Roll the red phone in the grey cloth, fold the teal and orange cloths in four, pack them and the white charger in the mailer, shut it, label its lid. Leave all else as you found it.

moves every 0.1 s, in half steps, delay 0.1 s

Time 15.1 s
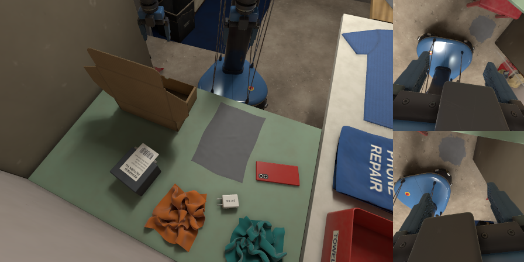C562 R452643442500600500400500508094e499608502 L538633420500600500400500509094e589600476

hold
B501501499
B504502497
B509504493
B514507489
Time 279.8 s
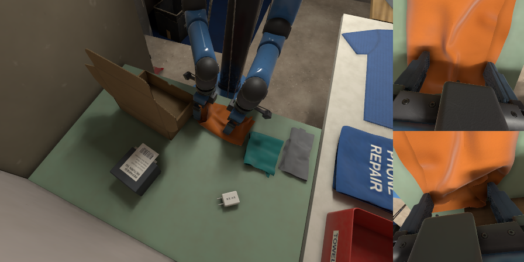C562 R502673367495600502450500414094e494609445 L531673350485599509551500586094e571618419

hold
R500500502
R500502502 L500502502
hold
R500502500
L500500500
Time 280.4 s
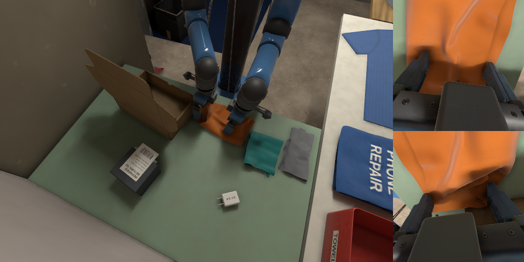C562 R502674368495600502450500414094e494609445 L531674350485599509551500586094e571619419

hold
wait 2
R496502500502496500500 L498502506500496502500
R492502503502490500500 L499504514502490502500
R490502503502486502500 L501506520502484502500
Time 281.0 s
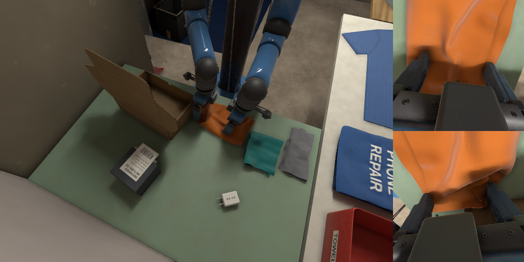C562 R502674367495600503452500413094e494609445 L531674351484598508549500587094e572619420

R490502503502480504500 L502506524502480504500
R490502501502478504500 L502506526502478504500
R492504499500478504500 L504504526502476504500
R494504496500478504500 L506504524502476504500
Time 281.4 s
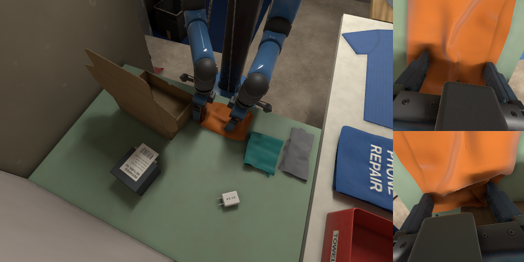C562 R500674368493600503465500406094e494609445 L531674356481598507535500594094e574621426

R494504494502478504500 L505504520502478504500
R495502492500478504500 L505506518502478504500
R497504490500478506500 L505506518502478504500
R501504488500478506500 L507506518502478504500
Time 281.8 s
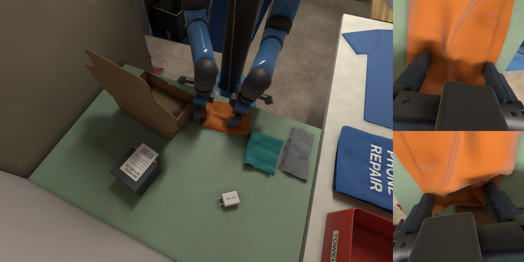C562 R499674366490599502481500402094e494608443 L533674360477597504519500598094e577622431

R503504486500478504500 L509506515502478504500
R507504484500478504500 L513506511502478504500
R509504481500478504500 L513508509500478504500
R507504484500482504500 L510508507500482502500
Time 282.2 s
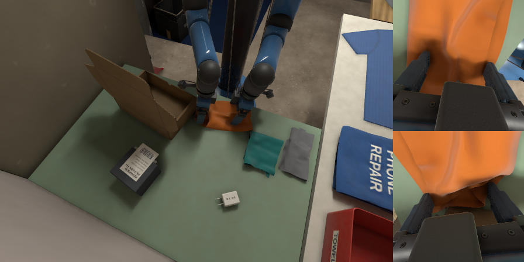C562 R500674364487599501495500400094e495606441 L534674362474597501505500600094e579623435

R505504488498488502500 L508508505502488502500
hold
hold
R500506498
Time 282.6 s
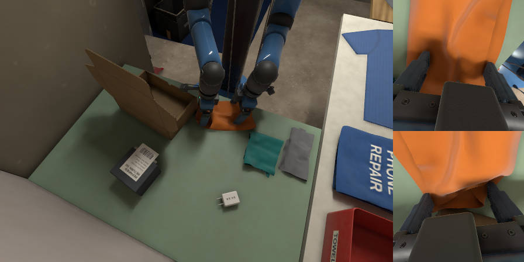C562 R501674361485599499505500400094e496605440 L535674363472596498495500600094e580624438

L502510502502498500500
hold
hold
R500506498500500502500 L504508502
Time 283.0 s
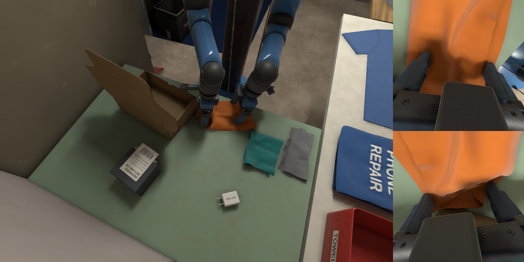C562 R501674361485599499505500400094e496605439 L535674363472596498494500600094e580624438

R504504494500494502500 L508508503502496498500
R507504488498490502500 L512508503502490500500
R511504481498484504500 L516508505502484500500
R514504475498480506500 L518508505500480502500
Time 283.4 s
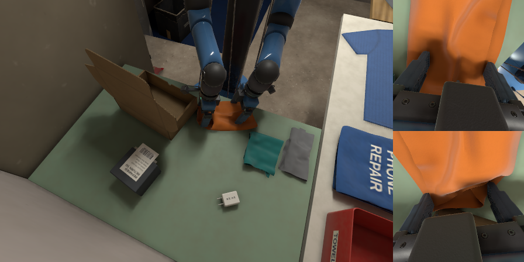C562 R502674359484599498513500401094e498603437 L537674363472596496488500599094e581624440

R514504471498478506500 L516510503500478502500
R514504471498478504500 L514510501502478502500
R514504473498478504500 L510510503500478502500
R512504473498478504500 L508510503500476502500
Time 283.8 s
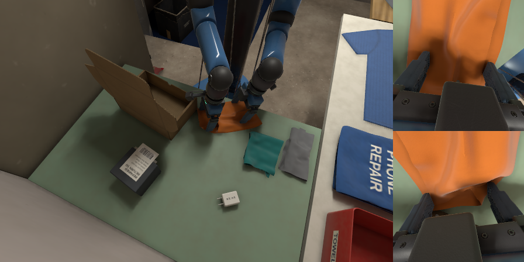C562 R506674353481598495529500404094e500598432 L540673364470595491472501596094e583624444

R512504475498478504500 L506510506500476502500
R511504477498478504500 L504508506500478502500
R509504479498476504500 L501508508500478502500
R509504479496476504500 L499508510498476504500
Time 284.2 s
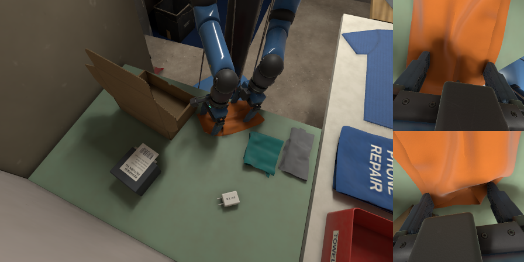C562 R508674349479597490545501411094e503593429 L540673365470594485456500590094e584624449

R511504481496478504500 L497508510498476504500
R511504483498478502500 L495508510500478502500
R509504483498478502500 L493508510500478502500
R509504483496478502500 L493508510498476502500
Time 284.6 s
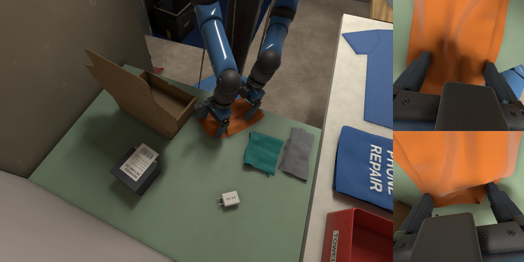C562 R510673345479597485559500419094e504591427 L539673366471593478441500581094e586624453

R511504485496478504500 L493506510498476502500
R511504487496478504500 L493506510498478502500
R511504487496476502500 L493508508498478502500
R511504487498476502500 L493508508498478502500
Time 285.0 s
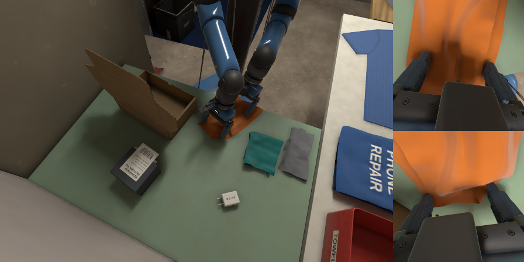C562 R513673342480596479572500431094e505591427 L538673368473592471428500569094e588624457

R513504489498478502500 L493506508498478502500
R513504489496478502500 L493506508496476502500
R513504491496478502500 L491508509496476502500
R515504491496478502500 L491508509498478502500
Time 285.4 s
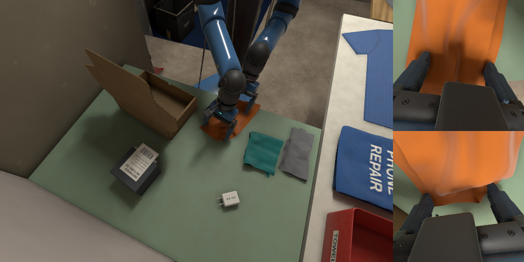C562 R515673340482595474583501444094e506592428 L536673370477591465417500556094e590623459

R515504491496478502500 L491506509498478502500
R516504493496478500500 L490508507498478500500
R512504493498482500500 L492508505498482500500
R508504495498488500500 L494508504498488500500
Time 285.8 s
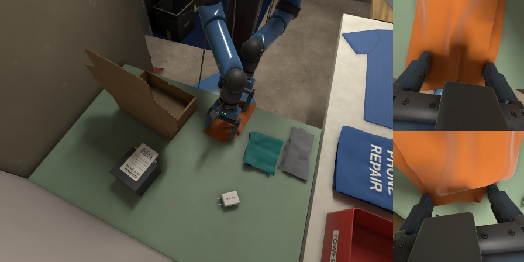C562 R518673339485594470590500456094e506593429 L534673371481590460410501544094e592623459

R504506498500494500500 L498508502500494500500
R502504500500498500500
hold
hold
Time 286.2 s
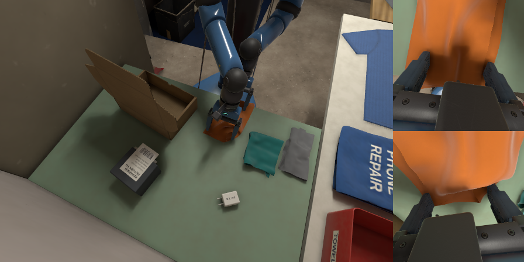C562 R519673338486594469592501460094e506593430 L534673372482589459409500540094e592623459

hold
R500500498
R500496498
R500492498498500500500
R500486498
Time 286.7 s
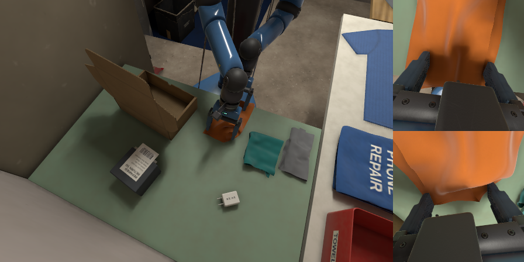C562 R519672338486594468592500460094e506594430 L534673371482589459409500541094e592623459

R500482498496500500500
R498484496496500500500
R498488494496500502500
R497490484494500502500
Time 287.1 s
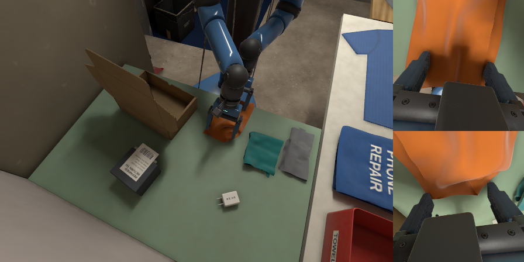C562 R519669338485593466592500460094e505596432 L534673372482589459409500541094e592623459

R497494480492500503500
R497496482
R499498486496500502500
hold
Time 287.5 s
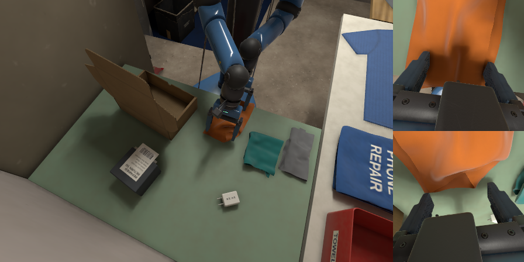C562 R518668334484591461592500460094e506595431 L534673371482589459409500541094e592623459

hold
hold
R498500498500500500460
R498500498500500500460
R498500496500500500460
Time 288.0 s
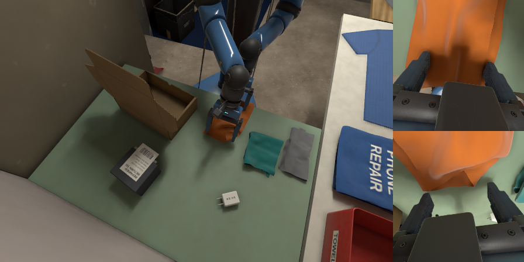C562 R518668334483591461592500460094e506594430 L534673372482589459409500541094e592623459

hold
R500498498500502500460
R500500498500502500460
R500502498500500500460
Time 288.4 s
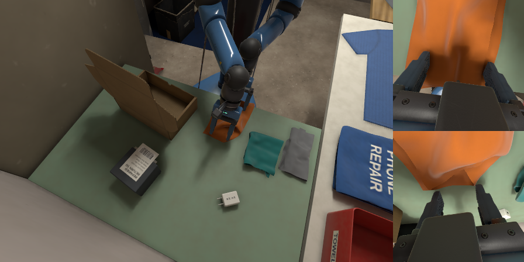C562 R518667333483591461591500459043e506594430 L534673372482589459409500541094e592623459

R500504500500500500465
R500508504
R502512506
R502514504
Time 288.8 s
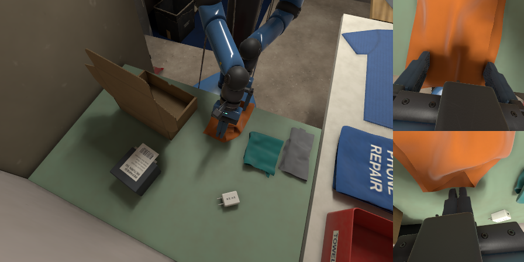C562 R518669334483591461591500459005e506594430 L534673372482589459409500541094e592623459

R502514504
R502512504
R502510504
R502508504
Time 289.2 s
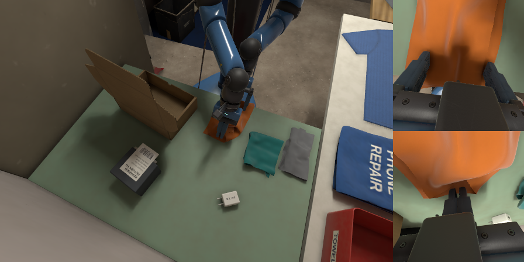C562 R519672335483591461591500459005e507594430 L534673372482589459409500541094e592623459

R502506502
hold
hold
hold
R508502497496498496540
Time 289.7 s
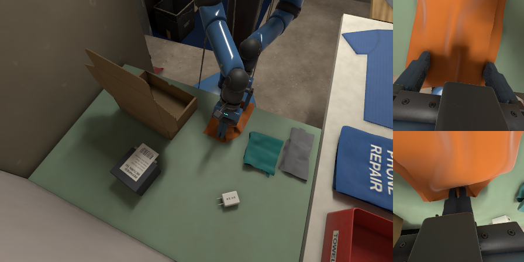C562 R519672335483591461591500459005e507594430 L534673372482589459409500541094e592623459

R516502495492498495540
R520502493492500499540
R520500493494500502540
R519500491494500502540
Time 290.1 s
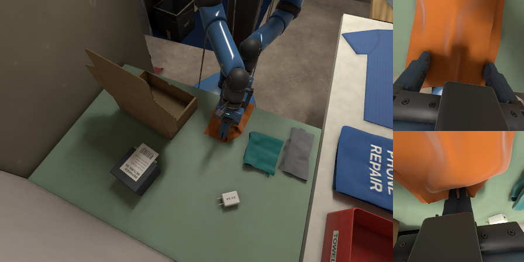C562 R522673334485589456592496460015e508594431 L534673372482589459409500540094e592623459

R520500493492500503540
R518500493492500503540
R516500493494500502500
R510500495
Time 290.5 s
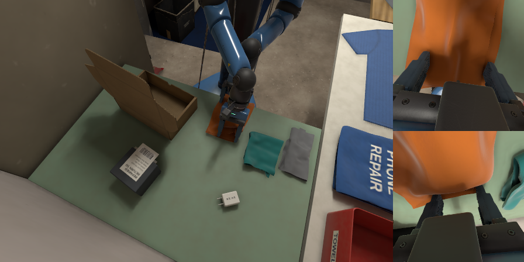C562 R526672333483586452592496460065e510593431 L534673372482589459409500541094e592623459

R504502498
hold
hold
hold
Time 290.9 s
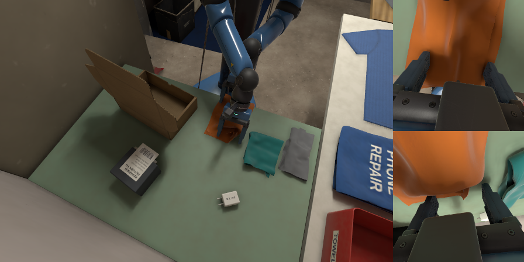C562 R527672332482585451592496460076e512592430 L534673372482589459409500541094e592623459

R498494498500500500484 L500502502500500500490
R498486498 L500494502500500500490
R496478500 L500484502502500500490
R492472505500502498500 L502476504498500500500
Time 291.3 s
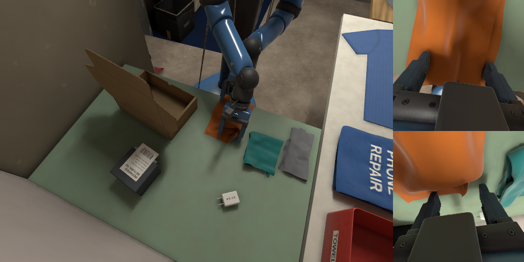C562 R527670332482586451592496460061e511593431 L534672372482589459409500541094e593623460

R489470509501510492500 L505478508488506499479
R487472515503518486500 L509484515480514497500
R479472521505522484500 L516490527474518496500
R474474530505522482500 L520490537472520496500
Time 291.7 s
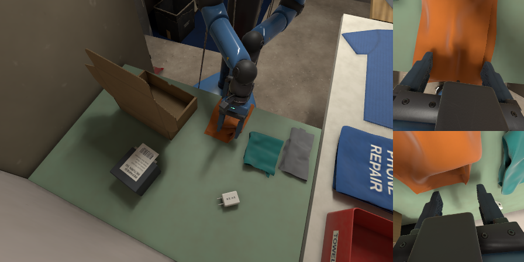C562 R524664334484588454587490452060e508598435 L535668374480585451412506546081e596622464

R472476534505522482500 L523490541472520498500
R472478534505522482500 L523492539472520498500
R476482530505524482500 L518494529472520494500
R479488523505524484500 L515496521471518490500
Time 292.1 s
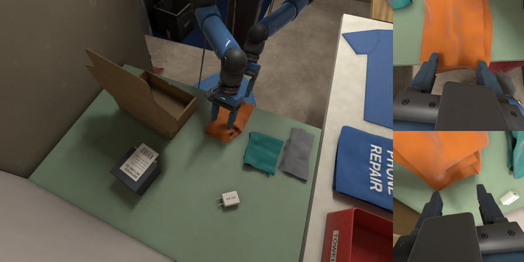C562 R518658342491591460574479436060e502606443 L541666383473572436421522557066e613615477

R481490519505524484500 L513500517473518488500
R481490519507526484500 L513502515473516486500
R481490517507526484500 L511502515473516484500
R483490517507526482500 L511502515475516484500
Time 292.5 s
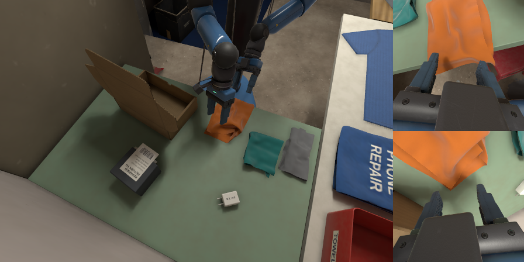C562 R514656346494594465559475423060e499608444 L543666386472562427431540560066e620612477

R485492517507526482500 L511504513475516484500
R485492517507524484500 L509504511473516486500
R487494517507524484500 L509506509473516486500
R487494515507526484500 L509508509473516484500
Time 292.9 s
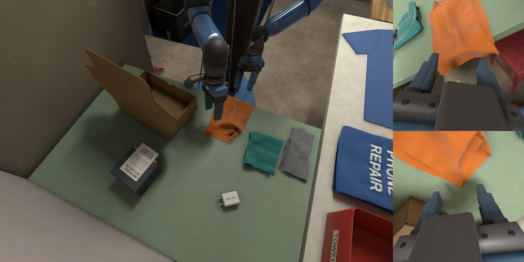C562 R511654350502596471537472411060e496609445 L545667390468549419446561558066e629608472

R487494515505526484500 L506506506473516484500
R487496517505524482500 L504506504473516484500
R489500519507524484500 L502506502473514484500
R491500517509526485500 L500508500473512482500
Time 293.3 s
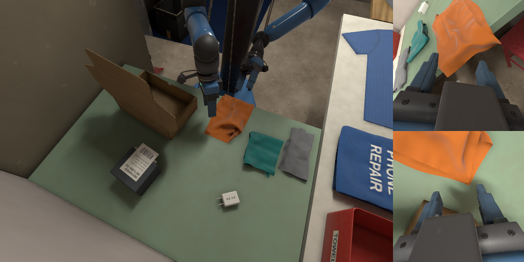C562 R508653354509596474515473405060e493611447 L547669391464536414462578549066e632608469

R489498517511528487500 L502508498473508482500
R489500517513528487500 L502508496473506482500
R491500517513526487500 L502510496473504480500
R493500518513526489500 L502512496471504480500
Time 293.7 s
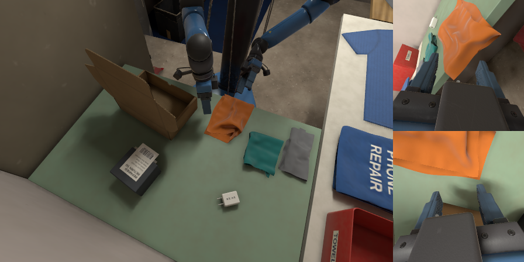C562 R506653358514597480493481402060e491611448 L547671390463523410477592533066e630610463

R493500520513528489500 L500512496471506482500
R493500518513528489500 L500512496473506482500
R493498518513526489500 L500514494473504480500
R495498518513526489500 L498514494473504482500
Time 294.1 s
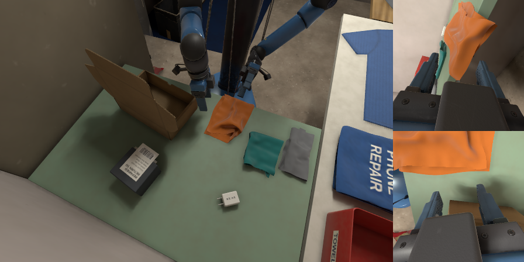C562 R504653362518597487471492405060e489611448 L547674389462508408492599512066e624614462

R497500514511522491500 L498512494479504485500
R499502510508514494500 L498508496485502489500
R498500506504506496500 L500504498
R500500502 L500500500498500498500
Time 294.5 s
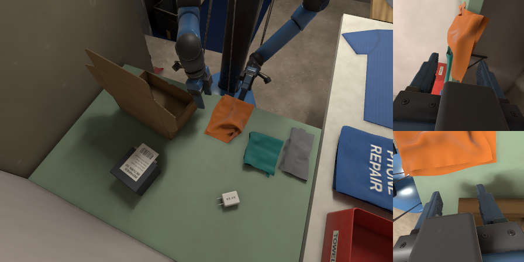C562 R504653364522597490460500408060e488611448 L546676388460500408500600500066e619616463

L500500500
hold
hold
L498500496
L497500490
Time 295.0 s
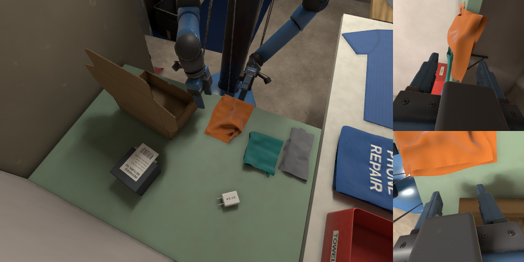C562 R504653364522597490460500408060e488611448 L546676388460500408500600500066e618616463

L495498484
L493498480500502500500
L491500481
L491500481
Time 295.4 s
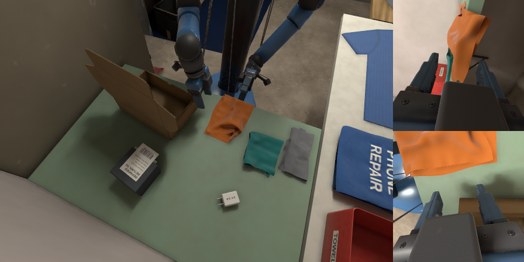C562 R504653364522597490460500408060e488611448 L545676384460500408500600500066e613617468

L491498479
L491498479
L493494484
L495488490
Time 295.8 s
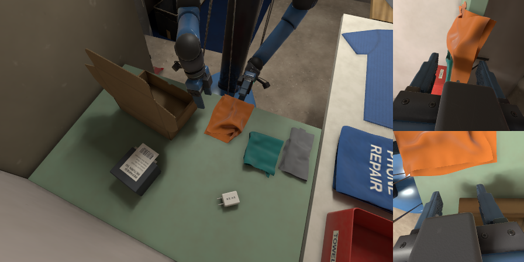C562 R504653364522597490460500408060e488611448 L543675380460500409500600500066e609618470

L500482498
L500476502
L500476502
L500478502
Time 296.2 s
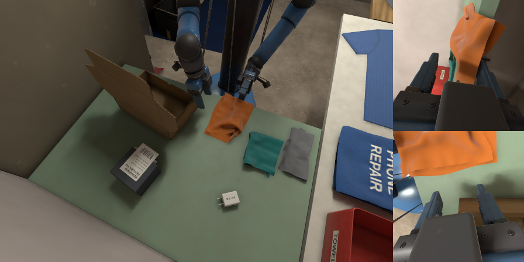C562 R504653364522597490460500408060e488611448 L543672379460500408500600500066e611617471

L502482500
L500488500
hold
hold
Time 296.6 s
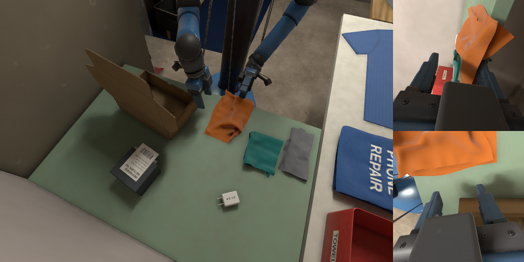C562 R504653364522597490460500408060e488611448 L543668379460500408500600500066e612616473

L500498500
hold
L500500500500500502460
L500502500500500502460
L500502500500500500460
L500504500
